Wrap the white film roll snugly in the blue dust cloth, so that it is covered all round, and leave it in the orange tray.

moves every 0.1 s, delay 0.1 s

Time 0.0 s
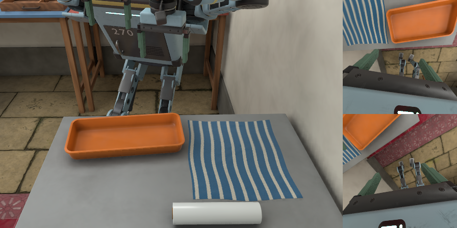C536 R454584484499600501403499526110e387547517 L497594448500600500403499525110e561558487

hold
B504499498
B513496494
B527492488
B539488482
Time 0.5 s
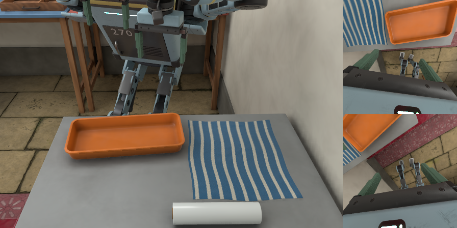C536 R452584481499600500404499527110e386547516 L494594445499600500403499526110e559558484

B549485477
B556482474
B559481472
B558481472
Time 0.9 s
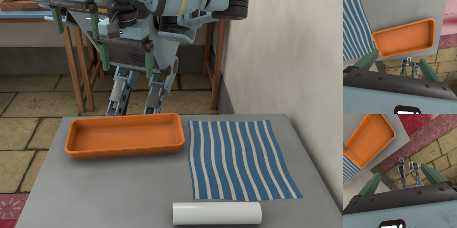C536 R431584463499600501406499534110e370547504 L471594424499600500406499533110e541558461

B554483474
B548485478
B538488482
B527492487
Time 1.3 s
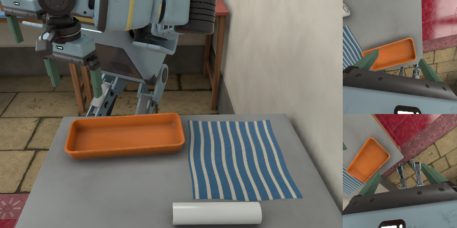C536 R408585446500600501409499540110e349547491 L445595404500600501408500540110e517558435

B513496494
hold
hold
hold
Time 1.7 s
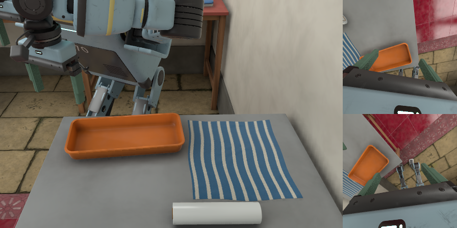C536 R403585443500600501409499542110e343547487 L439594400500600501409500541110e509558427

hold
hold
hold
hold
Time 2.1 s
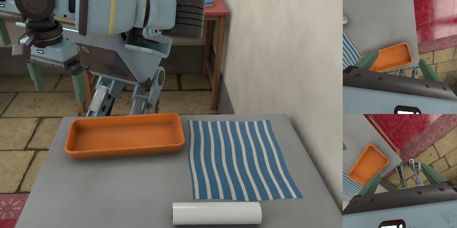C536 R403585443500600501409499542110e343547487 L439595400500600500409499541110e509558427

L510504495500494500500
L521509489500486500495
L533513484500478500500
L540516480500473500493
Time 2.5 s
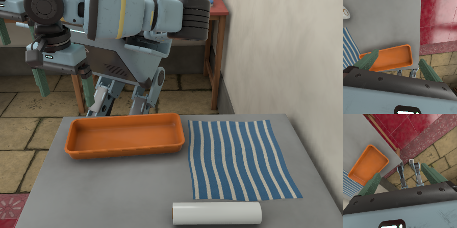C536 R403585443500600501409499542110e343547487 L446597397500600500404500528105e512559428

L544517478500471500500e529511509
L545518477500470500497
L545517477500469500500
L545518478500469500497
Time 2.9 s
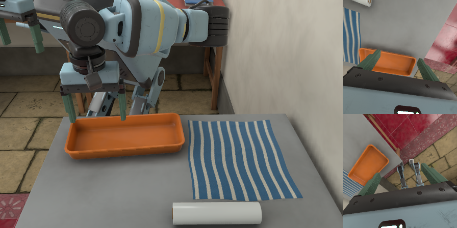C536 R403584443500600501409499542110e343547487 L465605388499600500401499484100e525565431

L545518478500470499500
L545518477499470499496e517511508
L544518477499470500500e515509508
L545518478500470500500e513507508
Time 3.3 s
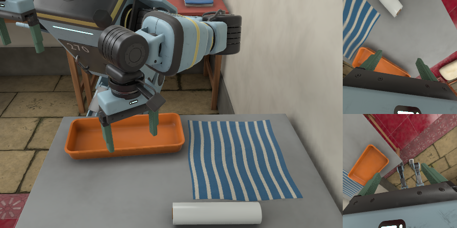C536 R403584443500600501409499542110e343547487 L484613378500600500419500442093e533571435

L545518478500470500500e510510505
L544518477500470500495e507508504
L544518477500470499500
L544517478499470499497
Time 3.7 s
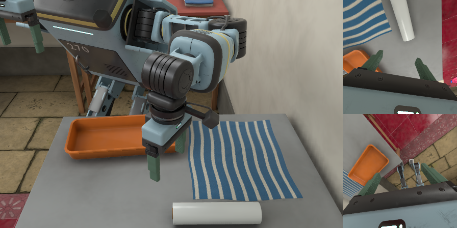C536 R403584443500600501409499542110e343547487 L504621369499600501453500412088e538574437

L545518478499470500500
L544518478500472500500
L535515482500480499500
L526511486500489499500
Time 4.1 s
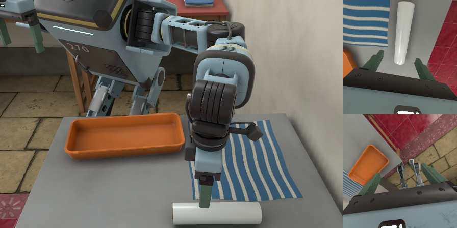C536 R403584443500600501409499542110e343547487 L524628360500600501494501400085e537577436

L515506491499496500500
L508503495
L503501498
hold
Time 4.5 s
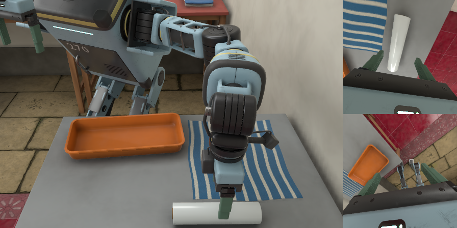C536 R403584443500600501409499542110e343547487 L530631357500600500501500400085e534579434

hold
L499512505
L498526509500500500493
L499535508
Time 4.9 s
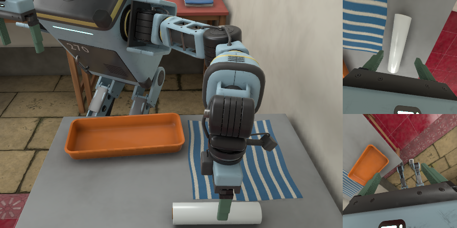C536 R403584443500600501409499542110e343547487 L529634358500600500500500400085e535580434

L499537504500500500491
L499533502
L499525501
Re500500500 L500513500e498501498
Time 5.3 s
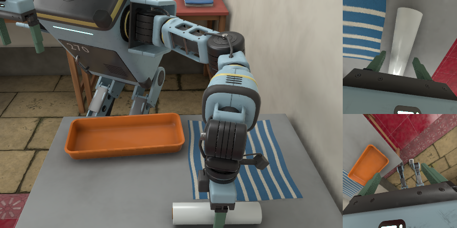C536 R403585443500600501409499542110e343547487 L529649360500600500500500400074e538585436

hold
hold
L500500500500500500469
hold
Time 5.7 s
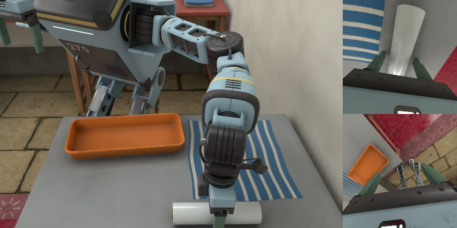C536 R403584443500600501409499542110e343547487 L529651360500600500500500400074e538585436

hold
hold
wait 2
L500500501500500500493
hold
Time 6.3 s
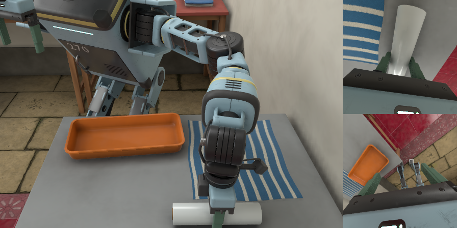C536 R403584443500600501409499542110e343547487 L529651360500600500500500400048e538585436

hold
L500500500
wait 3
L500486500
L501471502
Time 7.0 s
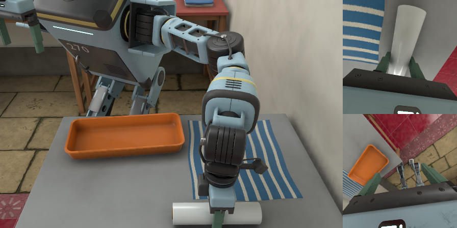C536 R403584443500600501409499542110e343547487 L529651360500600500500500400048e538585436

L503459508500500500500
L506456518
L511464531
L515478541
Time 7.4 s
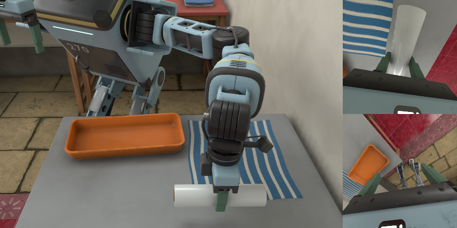C536 R403585443500600501409499542110e343547487 L530636364500600500500500400048e542581440

L517491547
L517498549
L517501550
Re500500500 L517502550e524520544
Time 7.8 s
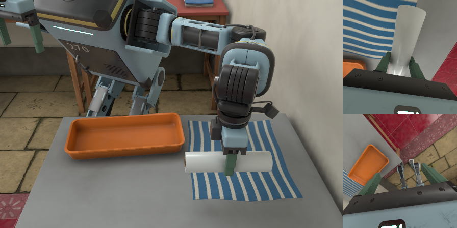C536 R403585443500600501409499542110e343547487 L537630383500600500500500400048e556588456

L517502550e521515545
L518502551e518510547
L517502550e515508549
L516502549e512501549
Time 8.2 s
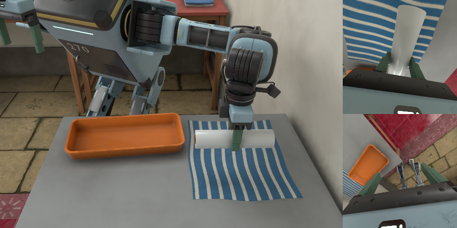C536 R403584443500600501409499542110e343547487 L543631404500600500500500400048e565595476

Re501499500 L513501541e508492544
L511500531e505487536
L507500520e502488522
L503500511e501493513
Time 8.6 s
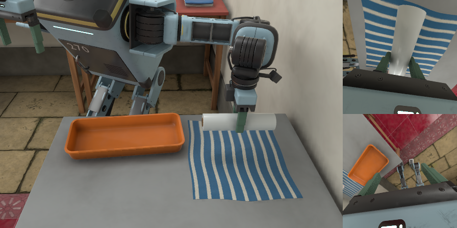C536 R403585443500600501409499542110e343547487 L549632422500600500500500400048e569593495

L501500505e500498504
Le500499502
L500499500500500499500
hold
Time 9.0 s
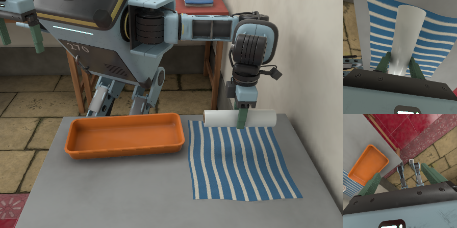C536 R403585443500600501409499542110e343547487 L550632425499600500500500400048e569591499

hold
L500512500
L500525500
L499532500
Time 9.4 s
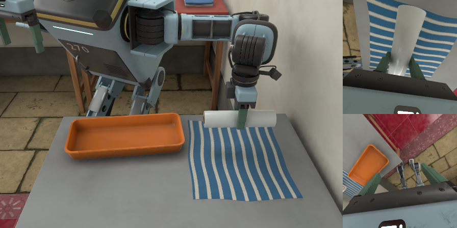C536 R403584443500600501409499542110e343547487 L550634425500600500500500400048e569591499

L499532500e500504502
L500528500
L500521500500500500518
L500511500
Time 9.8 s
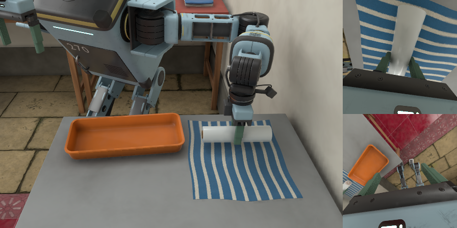C536 R403585443500600501409499542110e343547487 L550648425500600500500500400048e569591499

L500503500
hold
hold
hold
L500486500
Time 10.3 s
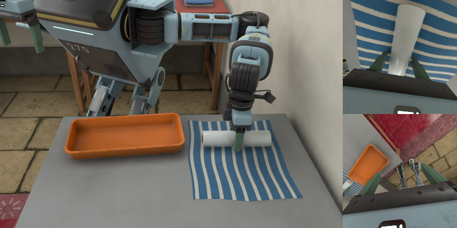C536 R403584443500600501409499542110e343547487 L550651425501600500500500400066e569591499

L500471502500500500492e500500502
L500465511e500501509
L500468522500500500477e500501520
L500482536e499502536
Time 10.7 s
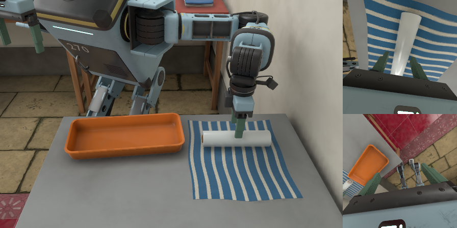C536 R403585443500600501409499542110e343547487 L550639428500600500500500400051e569591501

L501500545500500500494e496504547
L501521538e494505541
L501535524e494506527
L500534511e497504515
